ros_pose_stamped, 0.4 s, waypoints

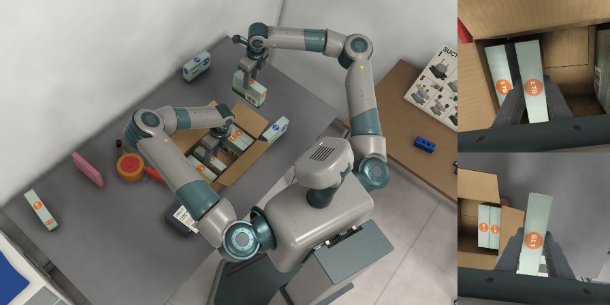R 660 -167 289, 1 -2 -100, 35 -94 3, 35. L 504 85 110, -6 17 -98, 35 -92 -18, 35. Base. Camera -206 537 1574, 41 -31 -86, -48 -87 8
right_pose: {position: {x: 0.6604, y: -0.1668, z: 0.2885}, orientation: {x: 0.984, y: 0.179, z: 0.005, w: 0.014}}
right_gripper: {position: 0.0347}
left_pose: {position: {x: 0.5039, y: 0.0854, z: 0.1098}, orientation: {x: -0.980, y: -0.179, z: 0.014, w: 0.088}}
left_gripper: {position: 0.0346}
base: {forward: 0.0000, left: 0.0000, turn_left: 0.000}

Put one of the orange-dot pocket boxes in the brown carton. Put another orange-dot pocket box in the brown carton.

right_pose: {position: {x: 0.6602, y: -0.1667, z: 0.2894}, orientation: {x: 0.984, y: 0.179, z: 0.005, w: 0.014}}
right_gripper: {position: 0.0003}
left_pose: {position: {x: 0.5028, y: 0.0861, z: 0.1026}, orientation: {x: -0.980, y: -0.179, z: 0.014, w: 0.088}}
left_gripper: {position: 0.0464}
